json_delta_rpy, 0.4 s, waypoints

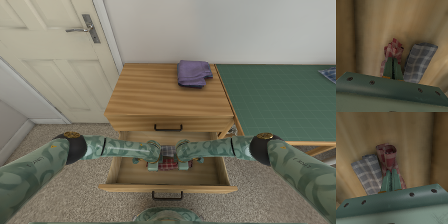R 394 -73 540, 3 0 -100, -100 0 -3, 4. L 388 72 540, 3 -1 -100, 100 -1 3, 3. Base. Head 0 52. Camera 179 0 1280, 62 0 -78, 0 -100 0

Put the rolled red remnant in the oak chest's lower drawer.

{"right": {"position": {"x": -16.5, "y": -0.6, "z": -13.8}, "rotation": {"roll": -0.3, "pitch": -7.9, "yaw": 0.0}, "grip": 0.06}, "left": {"position": {"x": -17.0, "y": 0.1, "z": -13.7}, "rotation": {"roll": -0.1, "pitch": -7.9, "yaw": 0.0}, "grip": 0.00}, "base": {"forward": 0.0, "left": 0.1, "turn_left": 0.0}, "head": {"pan": 0.0, "tilt": 0.1}}
